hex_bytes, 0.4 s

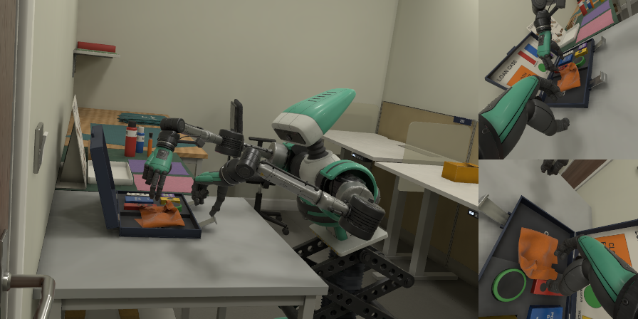R -208 451 1635, -16 98 10, -4 10 -99, 52, tips 15 13 124, 24 80 126, 6 81 126, -10 40 66, -21 39 60. L -44 423 1445, -19 96 19, 69 27 -67, 44, tips 15 -17 124, 24 -76 125, 6 -76 125, -10 -40 66, -22 -39 59. Base. Camera 541, 2 19 98, 99 -12 0

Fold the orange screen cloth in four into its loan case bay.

7868398FC8F476880474F8008008008008008008008008008008008008008008008008008008008008008A4800800800800800800800800800800800800800800800800800800
